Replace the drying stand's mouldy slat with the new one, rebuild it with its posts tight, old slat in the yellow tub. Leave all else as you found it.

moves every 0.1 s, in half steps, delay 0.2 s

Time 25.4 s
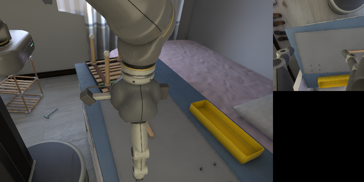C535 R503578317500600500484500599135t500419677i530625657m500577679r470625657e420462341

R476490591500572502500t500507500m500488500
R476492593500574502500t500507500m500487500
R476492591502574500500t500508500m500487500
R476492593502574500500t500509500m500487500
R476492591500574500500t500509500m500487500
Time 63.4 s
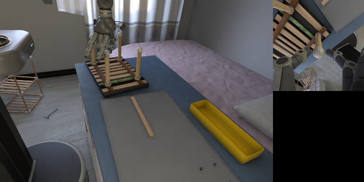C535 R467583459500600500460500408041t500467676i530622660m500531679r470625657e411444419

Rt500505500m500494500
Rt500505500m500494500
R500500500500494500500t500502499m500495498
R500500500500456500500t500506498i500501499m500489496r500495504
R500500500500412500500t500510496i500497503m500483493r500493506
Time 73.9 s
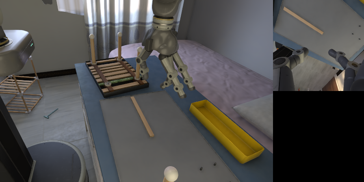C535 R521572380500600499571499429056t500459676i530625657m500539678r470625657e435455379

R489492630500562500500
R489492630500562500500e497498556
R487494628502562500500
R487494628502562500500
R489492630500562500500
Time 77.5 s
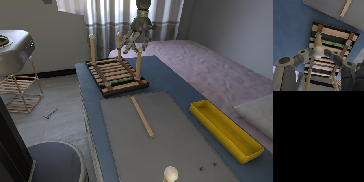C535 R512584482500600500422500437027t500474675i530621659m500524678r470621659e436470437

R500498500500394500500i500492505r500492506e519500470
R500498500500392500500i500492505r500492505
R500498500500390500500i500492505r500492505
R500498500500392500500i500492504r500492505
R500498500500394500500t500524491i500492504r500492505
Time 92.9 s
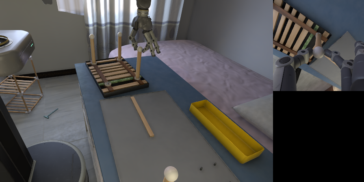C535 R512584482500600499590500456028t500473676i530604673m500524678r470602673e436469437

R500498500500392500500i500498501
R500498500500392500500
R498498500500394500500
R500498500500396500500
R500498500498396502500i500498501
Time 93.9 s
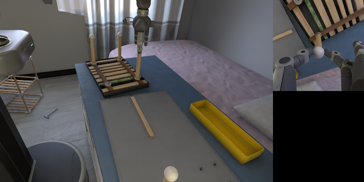C535 R512584482500600500499500600028t500473676i530601674m500524678r470595677e445471423

R500498500500398500500
R498498500500398500500
R498498500500396500500
R500498500500396500500e523518466
R500498500500418500500e529524461
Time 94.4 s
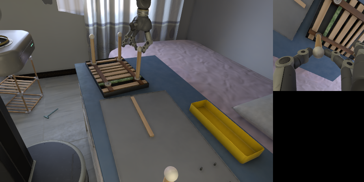C535 R512583482500600500416500554028t500473676i530601674m500524678r470595677e449473418

R500498500500458500500
hold
hold
hold
hold
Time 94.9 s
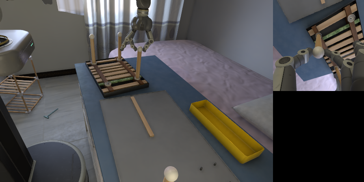C535 R512583482500600499400500508028t500473676i530601674m500524678r470595677e453477411

hold
R500496500
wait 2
Rt500506498i500499500m500491497
Rt500501500i500499500m500499500
Rt500499500i500501500m500501500
R498498500500508500500t500497500m500502500
R498500500500544500500t500496500m500503500e479482526
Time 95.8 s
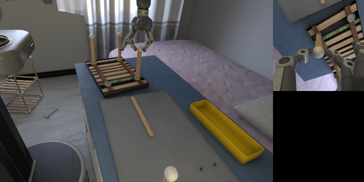C535 R512583482500600500400500508030t500472676i530599674m500526678r470595677e453477411

R498500500500582500500t500496500i500499500m500504500e469474541
R500498500500600500500i500505497r500507497
R500500498500604500500i500512492r500517491
R502500496500604500500i500513491r500517490
R500498500500604500500t500499500i500512491m500501500r500514491
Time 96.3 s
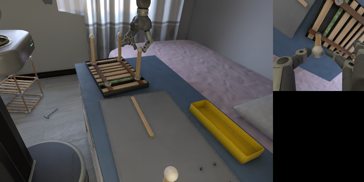C535 R511583482500600500424500565039t500468676i530604673m500530678r470599675e449473418

R498500502500602500500i500512491r500512491
R500500500500602500500i500510492r500511491
R500500498500602500500r500508493
R500500500500602498500i500503497
R500500500500604498500
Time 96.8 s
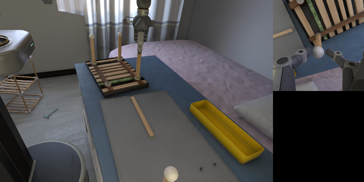C535 R512583482500600500514500599041t500467676i530622659m500531678r470621660e445471423

R500498500500606500500i500501499r500501499
R500500498500608500500
R500500498500608500500
R498500500500608500500
R498500500500608500500
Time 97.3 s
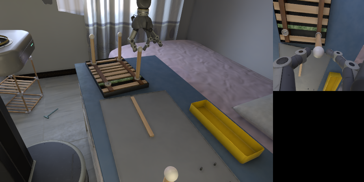C535 R512583482500600500592500540041t500467676i530624657m500531678r470624657e440469430

R500500500500608498500
R500500500500606498500
R500500500500606500500
R500500500500608500500
R500500500500608500500
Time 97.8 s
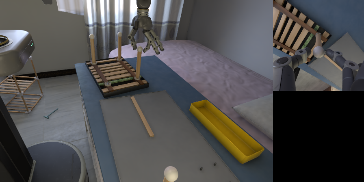C535 R512583482500600500581500441041t500467676i530624657m500531678r470624657e436469437

R498500500500608500500
R500500500500608498500
R500500500500608498500
R500500500500608500500
R500500500500608500500
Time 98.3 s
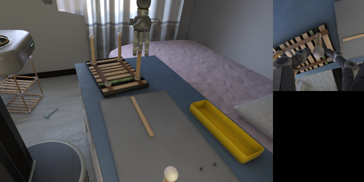C535 R512583482500600500490500401041t500467676i530624657m500531678r470624657e431471445

R500500500500582500500
R500498500500538500500
hold
hold
hold
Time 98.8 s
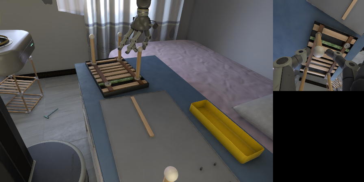C535 R512583482500600500428500430041t500467676i530624657m500531678r470624657e427473452

hold
hold
R500502500
hold
hold
R500500498
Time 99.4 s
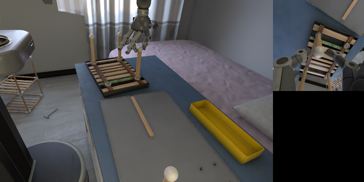C535 R512583482500600500429500430041t500467676i530624657m500531678r470624657e427473452

hold
Rt500505500m500495500
hold
Rt500505500m500495500
Rt500505500m500495500
Rt500505500m500495500
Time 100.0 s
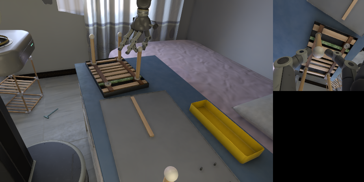C535 R512583482500600500429500430034t500470676i530624657m500528678r470624657e427473452

Rt500501499m500498499
R500500498500494500500t500505498i500498502m500492497r500498502
R500500498500454500500t500509497i500494505m500485495r500494505
R500500500500412500500t500512496i500492506m500482494r500493506
R500498500500394500500i500492506r500492506
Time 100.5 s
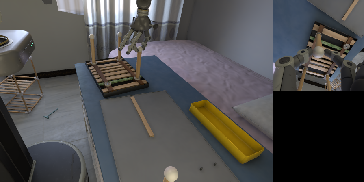C535 R512583482500600500430500428029t500472676i530624657m500525678r470624657e427473452

R500498500500392500500t500512496i500492506r500492506
R498498500500392500500i500492505r500492506
R498498500500392500500i500492505r500492505
R500498500500392500500i500492505r500492505
R500498500500392500500i500493504r500492505
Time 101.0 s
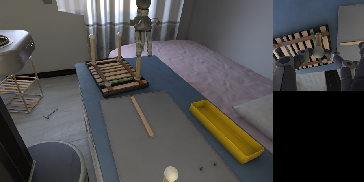C535 R512583482500600500528500404027t500474675i530610667m500524678r470611667e431470444

R500498500500392502500i500493504r500492505
R498498498500392502500i500493504r500492504
R498498500500392500500
R498498500500392500500i500494503r500496502
R500498498500392502500r500497501
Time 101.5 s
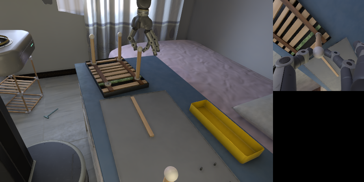C535 R512583482500600500594500466027t500474675i530601673m500524678r470600674e436469436

R500498498500392502500
R500498500500392500500
R498498500500392500500
R498498500500394502500
R500498500500396502500
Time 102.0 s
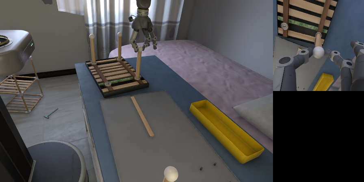C535 R512583482500600500570500572027t500474675i530595676m500524678r470595676e441469429

R498498500500398500500
R498498500500398500500
R500498498500396500500
R500498498500396500500
R498498500500398500500
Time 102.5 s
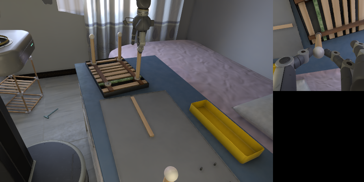C535 R512583482500600500478500597027t500474675i530595676m500524678r470595676e445470423

R498498500498398500500
R500498500498396500500e519514476
R498500500500396502500e527522463
R500498498500420502500e527522463
R500498500500464500500
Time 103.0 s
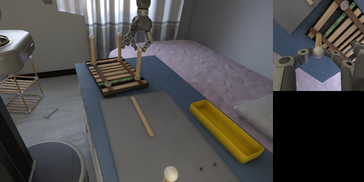C535 R512583482500600499406500534027t500474675i530595676m500524678r470595676e449473417

hold
hold
R500498498500500500500
hold
hold
Rt500506498m500491497
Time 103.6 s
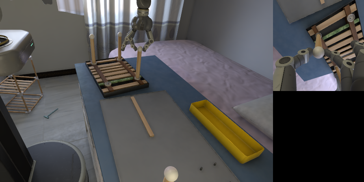C535 R512583482500600500400500508027t500474675i530595676m500524678r470595676e453476412

Rt500501500m500499500
Rt500498500m500501500
R498500500500508500500t500497500m500502500
R498500500500544500500t500496500m500503500e479482528
R500500500500582500500t500495500i500508496m500505500r500509496e467474543
R500498502500600498500i500519490r500519490
R500500500500604500500t500498500i500520488r500520488
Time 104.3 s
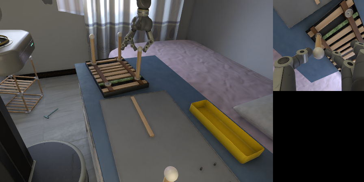C535 R512583481500600500405500531034t500470676i530595676m500527678r470595676e451474415

R500500498500604500500i500517488r500516489
R500498500500602500500i500512491r500512491
R498498502500602500500i500508493r500508493
R500500500500604500500i500504496r500505496
R500500498500602500500i500501499r500502498
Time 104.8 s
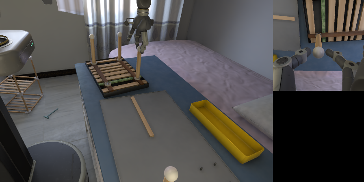C535 R512583482500600500474500597040t500467676i530622659m500531678r470622660e446471422

R500500498500602498500i500503497r500504496
R498500500500604498500i500503497r500503497
R498500500500606500500i500505496r500503497
R500500500500606500500i500503497r500504496
R500500500500608500500
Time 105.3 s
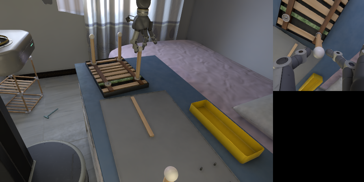C535 R512583482500600500560500580040t500467676i530620661m500531678r470622659e441469428

R500498500500608500500i500505496
R500498500500608500500i500505496r500503497
R500500500500608500500
R500502500500608500500
R500500500500608498500r500503497
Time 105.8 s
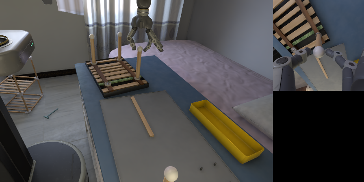C535 R512583482500600500598500479040t500467676i530623659m500531678r470622660e437469436

R500500500500606498500
R498500500500606500500
R500500498500608500500
R500500500500608500500r500503497
R500500500500608500500
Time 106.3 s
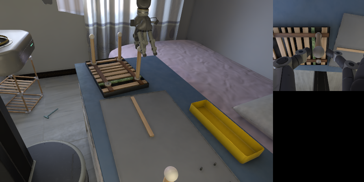C535 R511583482500600500531500405040t500467676i530624657m500531678r470621661e432470443

R500500500500584500500
R500500500498538500500r500503497
R500500498498508500500
Rr500503497
Rr500506494
